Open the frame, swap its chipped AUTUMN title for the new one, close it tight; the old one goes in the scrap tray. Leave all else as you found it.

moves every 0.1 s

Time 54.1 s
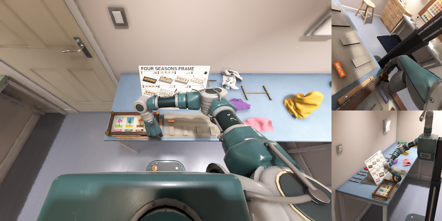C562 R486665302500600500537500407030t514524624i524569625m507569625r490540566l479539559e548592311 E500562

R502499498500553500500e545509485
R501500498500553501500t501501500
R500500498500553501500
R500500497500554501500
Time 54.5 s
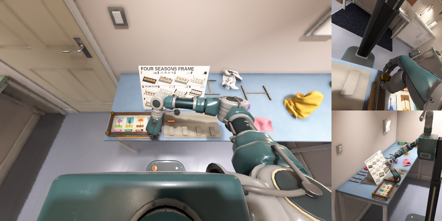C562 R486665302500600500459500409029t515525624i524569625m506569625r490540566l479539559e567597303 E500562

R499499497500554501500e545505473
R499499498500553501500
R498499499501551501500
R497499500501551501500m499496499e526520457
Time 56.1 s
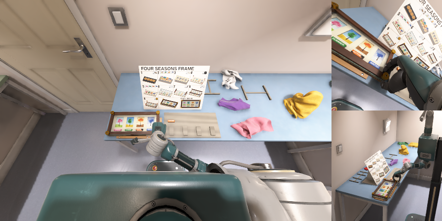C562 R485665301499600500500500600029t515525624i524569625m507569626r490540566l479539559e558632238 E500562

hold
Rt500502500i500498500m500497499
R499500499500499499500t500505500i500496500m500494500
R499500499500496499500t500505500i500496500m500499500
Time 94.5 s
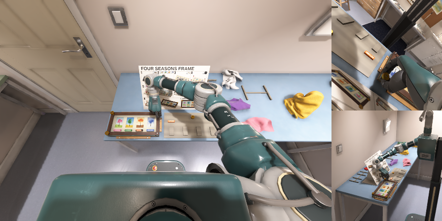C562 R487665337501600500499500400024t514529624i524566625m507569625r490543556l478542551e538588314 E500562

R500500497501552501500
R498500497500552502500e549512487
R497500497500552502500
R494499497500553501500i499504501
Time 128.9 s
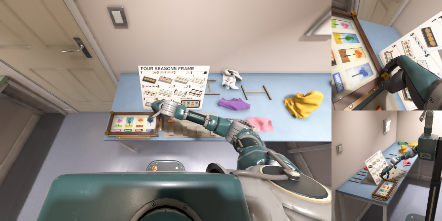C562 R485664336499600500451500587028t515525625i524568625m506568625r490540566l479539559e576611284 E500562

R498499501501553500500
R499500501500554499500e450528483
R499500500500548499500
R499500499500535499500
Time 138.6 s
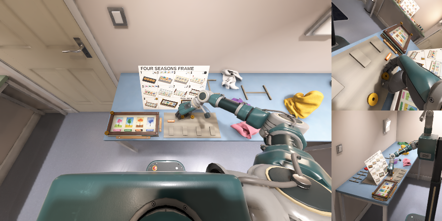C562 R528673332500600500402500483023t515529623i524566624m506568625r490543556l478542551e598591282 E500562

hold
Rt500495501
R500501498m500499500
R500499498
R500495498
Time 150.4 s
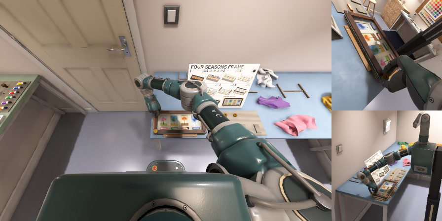C562 R483664340500600499550499414015t515531624i523560625m506563624r489543556l478542551e525585313 E500562

Rt500521493i498492497m500492497
Rt500518494i499493497m500493497
R499501498t500507498i500497499m500497499
R499501499501501500500t500499500i500501500m500501500
R499501499501503500500t500499500
R500501499500506500500t500498500i500502500m500502500
R500501499500515500500t500498500i500502500m500502500
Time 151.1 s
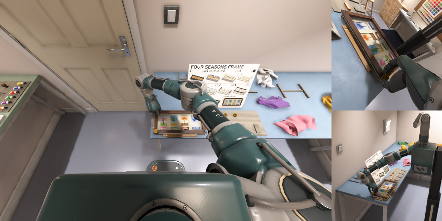C562 R483665340500600499546499411019t515529624i524562625m506565625r489543556l478542551e525585313 E500562

R500501499501526500500t500496500i500504500m500504500
R500500498501538500500t500497500i500505500
R500500498501548501500e537508500
R500500498500552501500
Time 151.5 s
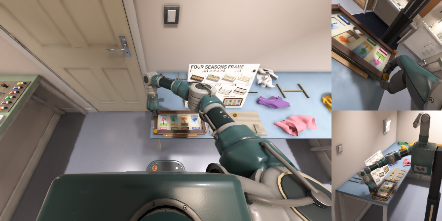C562 R484665340501600500494500400026t515526624i524566625m506568624r489543556l478542551e536588313 E500562

R499500498500553501500i499502501
R497500497501553501500i499501501e554512488
R499500498501553500500m500499500
R500500498500552501500
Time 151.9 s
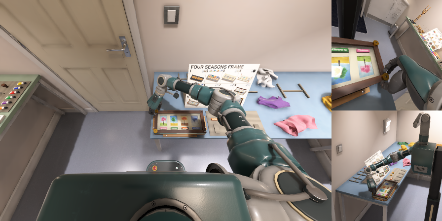C562 R483665339501600500425501434026t515525624i523566625m506568625r489543556l478542551e558593308 E500562

R500500498501552501500e546506480
R499500498501549501500m500499500
R498500498501544501500e528506482
R498500498501541500500
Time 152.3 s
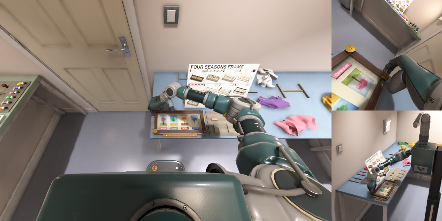C562 R483665339501600499400501500027t515525624i523567625m506568625r489543556l478542551e573595301 E500562

R498500498501539500500i500499500
R498499498501538501500
R498499499501541501500
R498499500501546500500
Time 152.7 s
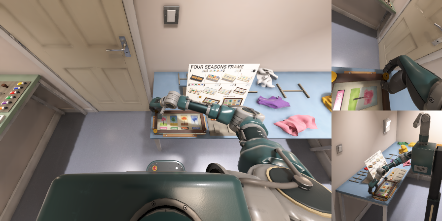C562 R483665339500600499417501556026t515525624i523566625m506568625r489543556l478542551e577603292 E500562

R498499500501550500500
R498499500501552500500
R499500501501553499500
R499500501501553499500e450527483
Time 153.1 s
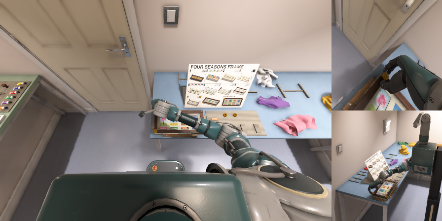C562 R482665339499600499479501598026t515525624i523566625m506567625r489543556l478542551e564619280 E500562

R499500500501547499500
R499499500500535499500i500502500r500499501l500499501
R499500499500521499500m500501500r500500503
R499500499500509498500i500502500r500498506l500499504
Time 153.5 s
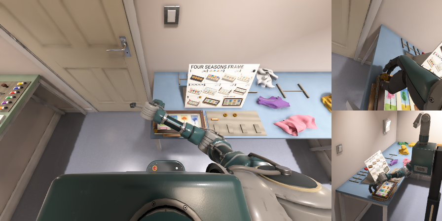C562 R483665340499600500530501596026t515525624i523567625m506567625r489542557l478541551e549625276 E500562

Rr500499503l501499503
Ri500501500m500501501r501497504l501499506
Rt500499501r501498504
Rt500503501i500495500m500496501r500499505l501499505
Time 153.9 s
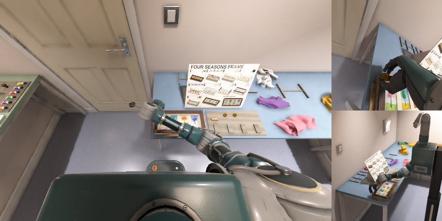C562 R483665339501600500534500594028t515525624i523568625m506569625r490540563l478539557e547625277 E500562

Rm500495500
R499499499500498500500t500502500i500499500m500499500l500500501
R499499499500495500500t500508498i500497499m500496498r500501499l500500499
R500500499500489500500t501516496i499493498m500492497r500500497l500500497e515496504
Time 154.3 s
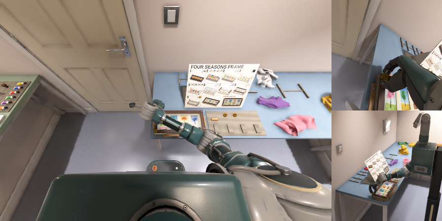C562 R483665339501600499530500595021t515529624i523565625m506565625r490540566l479539559e548624277 E500562

R500500498500478500500t502523492i499488496m500488495l501500497
R500500498500466500500t502524491i499489496m499488495r500500497
R500500498500456500500t501521493i499490497m499489496r500500497l501501497e544481512
R500500498500450500500t501518493i498491497
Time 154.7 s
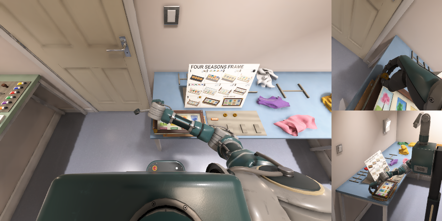C562 R483665339501600500484501599015t516533624i524562625m506564625r490540562l479539556e563619280 E500562

R500500498500447500500t500516495i498492498m500490497r500500497l500500498
R500500498500448500500t500512496i499494498m500493497r500501497l500500498
R500501497499452500500t499509497i500495499m501494498l500500498
R500501497499456500500t499506498i500496499m501495498r500501498l500501498
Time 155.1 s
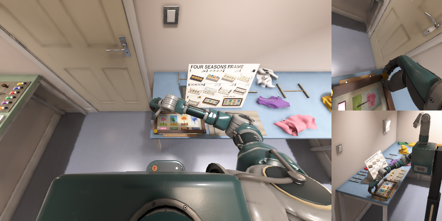C562 R483665339501600500420501561016t516532624i524563625m506564625r490540559l479540553e576605290 E500562

R501501498499458500500t499505499m501496499r500501498l500501498
R501501498499460500500t500506498i499497499m500494498
R501501498499461500500t501509498i499496499m500493498r500501499l500501499e488480522
R501501499499459500500r499501499
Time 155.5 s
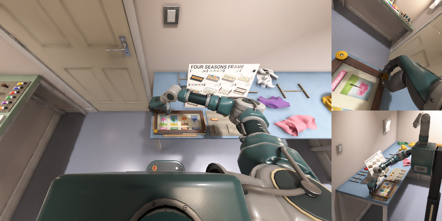C562 R483665339501600500400501505017t515532624i523562625m506564625r490541557l478541551e575593301 E500562

R501502499499458500500t501511497i499495499m500492497
R501502499499454500500r500501499
R501502499500450499500t500509498i499496499m499494498
R500502499500448499500t500507498i500497499m499495498
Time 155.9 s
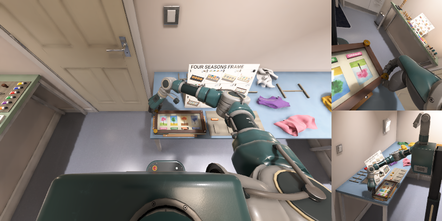C562 R483664339500600501420500440016t515532624i523562625m506564625r490542556l478542551e561592308 E500562

R500502499499447499500t500506498e444490517
R500502500499447498500t500506498i500498499m500496499
R500501500500447498500t500507498
R500501499500447498500t501512497i499495499m500494498r499500500
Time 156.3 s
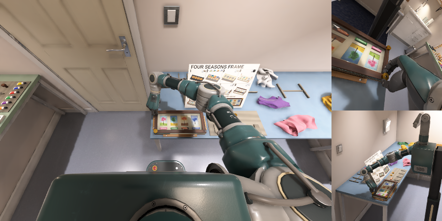C562 R484664340499600500486500401017t515531624i524562625m506564625r490543556l478542551e538588314 E500562

R500502499500448498500t501518495i499492498m500491497e453490501
R499501499500458498500t501518494r500501500
R500501499500471499500t501517495i499494498
R500501499500484499500t500513496i499495498m500494498
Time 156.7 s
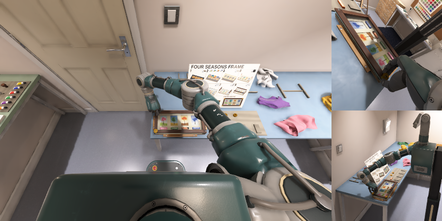C562 R484664340500600499542500409015t516532624i524561625m506563625r490543556l478542551e526584314 E500562

Rt499510497i499497499m500495498
R500501498501498499500t499508498m501496499
Ri499497500
hold
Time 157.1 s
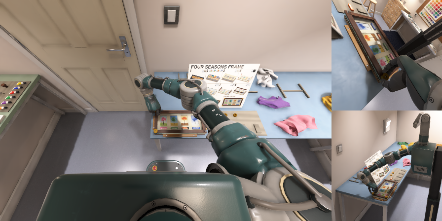C562 R483664340500600500551500414016t516531624i523562625m506563625r490543556l478542551e525584314 E500562

R500499499500500500500t499508498i500498499m500496499
hold
hold
hold
hold
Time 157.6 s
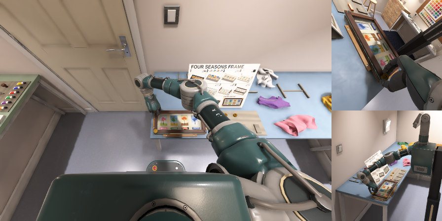C562 R483664340500600499551500414017t515531624i524562625m506564625r490543556l478542551e525584314 E500562

R500501499501502499500t500504499i500499500m500498499
R501502499501505499500t500499500i500501500m500501500
R501502499500514500500
R501501498500525500500t500498500i500502500m500502500
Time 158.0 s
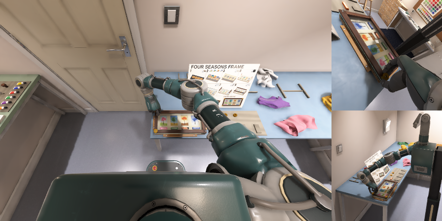C562 R484664340500600500542500409019t515530624i524563625m507565625r490543556l478542551e526585314 E500562

R501500498500538500500t500498500i500503500m500502500
R501500498501548500500t500497500i500504500m500503500e536508500
R501500498501552501500t500497500m500503500
R500500498500553501500i500501500m500503500
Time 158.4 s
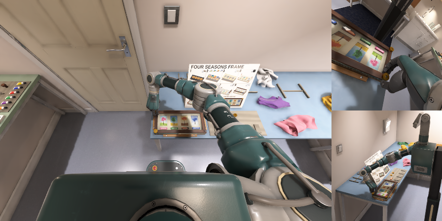C562 R484665339501600500477500403025t515526624i524567625m507568625r490543556l478542551e541588313 E500562

R500500498500554501500e555511488
R499500498501554501500
R499499497501554501500
R499499497501553501500m500499500e546504482
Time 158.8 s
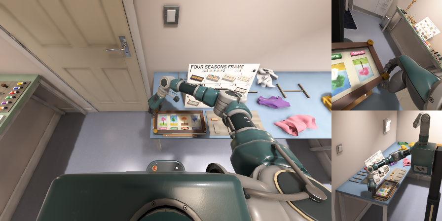C562 R484665339501600500414501449027t515525624i524566625m507569625r490543556l478542551e563593307 E500562

R498499497500548501500
R498500498501542501500i500501500r500499502l500499501
R498500498501539501500m500499500e520506485
R498499497500538501500l500500501
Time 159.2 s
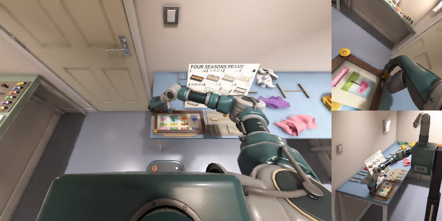C562 R484665339501600500401501513027t515525624i524567625m507569625r490542557l478541552e576593301 E500562

R498499497500537501500r500500501l501500502
R497499499501539501500r500499502
R497500499501544500500
R498499500501548500500
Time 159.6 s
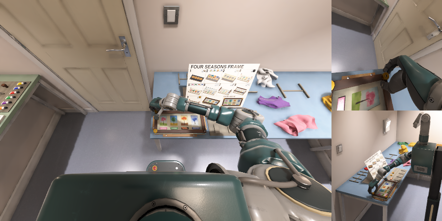C562 R483665339500600499426501567028t515525624i524567625m507569625r490541559l479541554e576604291 E500562

R498499501501551500500
R498500501500553500500r500500502l500499501
R498500500500554499500i500501500l500498503e452529484
R498500500500550499500r500500503
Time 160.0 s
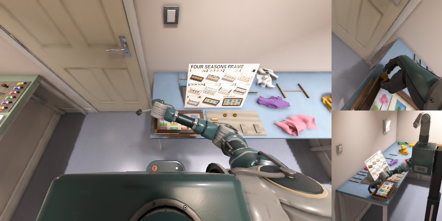C562 R483664339499600499494501600028t515525624i524567625m507569625r490541561l479540555e561619281 E500562

R498500499500538499500l501499503
R499500498500524499500r500500502
R500500499500511499500r500500502l500500502
R499501499500503499500
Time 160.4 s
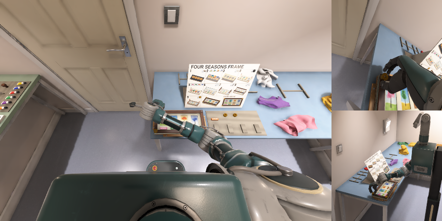C562 R483664339499600500533500594028t515525624i524568625m507569625r490541564l479539558e550623279 E500562

Rr500500502
Rr500499501l500500501
Rt500503500i500498500m500496500r500499501
R499499499t500504500i500497501m500495500
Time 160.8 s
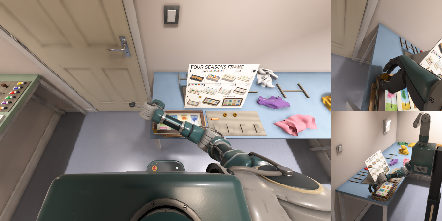C562 R483665339500600500534500594025t515527624i524567625m507567625r490540566l478539559e549623279 E500562

R499499499500498500500t500504500
R499499499500496500500t500503500i500496500
R499500498500491499500t500504499i499499499m500498499e511496504
R500500498500480499500t501513496i499495498m499493497r500500498l501501498
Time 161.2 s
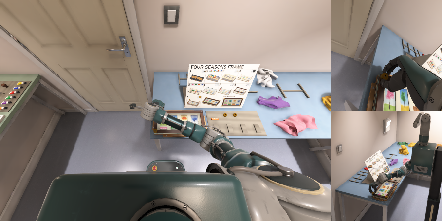C562 R483665339501600500527500596019t515530624i524564625m507565625r490540566l478539559e551623279 E500562

R500500499500469500500t502522492i498491497m499489495r500500497
R500499498500458500500t501522492i499490497m499488495l501501497e542482511
R500499498500451500500i499490497r500500497
R500500498500448500500r500500497l500500498
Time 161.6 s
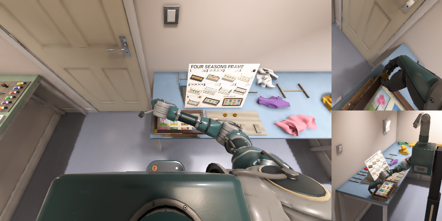C562 R483665339501600500460501592015t517533623i524563625m506564625r491540562l479540556e567615284 E500562

R500500498500448500500l500500498
R500500497499451500500t500520493m500488496r500500497l500500498
R500500497499454500500
R500500498499458500500t500519493m500487495r499501497l500501498
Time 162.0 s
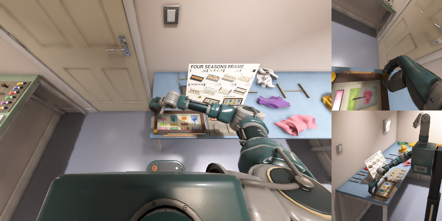C562 R483664339501600500410501543015t515533623i524563624m506564625r491540559l479540554e577600294 E500562

R501501498499461500500t501517494i499492497m500488495l500501498
R501501498499462500500t500515495i499493498m500489496l500501498
R501501499499461500500t500514495r500501498l500501498
R500501499499459500500i499494498m500490496
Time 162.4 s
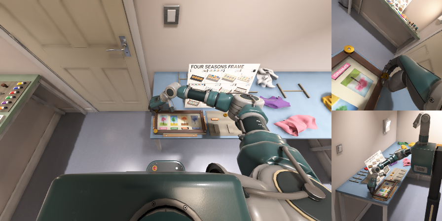C562 R484664339501600500401501486016t515533623i524563624m506564625r490541557l478541551e574591303 E500562

R501501499499455499500r500501499
R501501499499451499500i499493498r500502499
R500501499499448499500t501518494i498491498m500487495
R500501499500447499500t501520493
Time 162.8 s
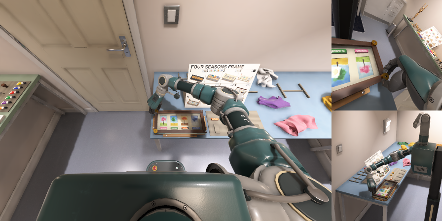C562 R484664339500600500436500423015t514532623i523562625m506564625r490543555l478542551e557591310 E500562

R500501499500447499500i498491497e443489514
R500501499500447498500t502520493i499493497m500488495
R500502500500448498500t502518494i499494498m500490496
R500501499500448498500t502517495i500495499
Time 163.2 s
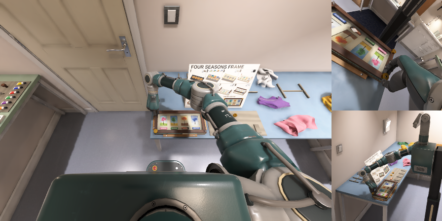C562 R484664340499600500509500400016t515532624i523561624m507563625r490543555l478542551e535587314 E500562

R500501499500454499500t501516495i500496499m499491497e463491500
R500501499500467499500
R500501499500481499500t500514496i499497499m500493498
R500501499501491499500t500513496
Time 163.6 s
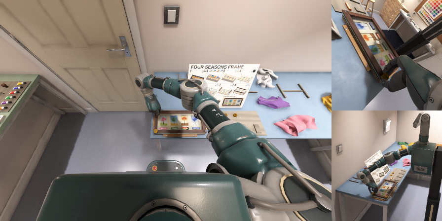C562 R483664340500600499550499413016t515531624i523562624m506563625r490543555l478542551e525584314 E500562

Rt500512496i499498499
Rm500494497
hold
R501502499500501499500t500506499i500499500m500497499
